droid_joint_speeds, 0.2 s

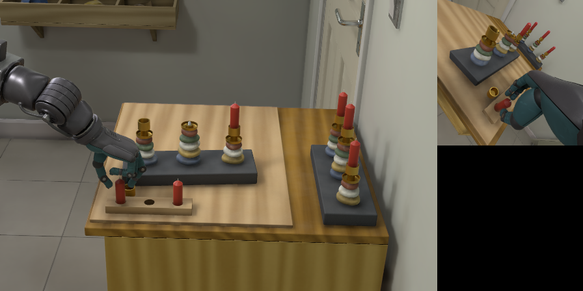R joints 26 77 35 27 -50 -49, 607 -184 878, -1 0 -100, 98 18 -1, 29, tips 15 26 121, 24 70 123, 7 70 122, -8 31 78, -18 32 70. Torso joints 692. Base. Camera 639 -1483 1667, 12 87 -48, 99 -12 3

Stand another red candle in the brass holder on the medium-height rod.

[0.00, -0.05, 0.005, 0.02, 0.04, -0.02, 0.75, 0.003, 0.031, -0.006, -0.003, -0.017, -0.002, -0.003, -0.017, -0.002, -0.003, -0.002, -0.007, 0.005, 0.000, -0.008, 0.000, 0.000, 0.000, 0.00]
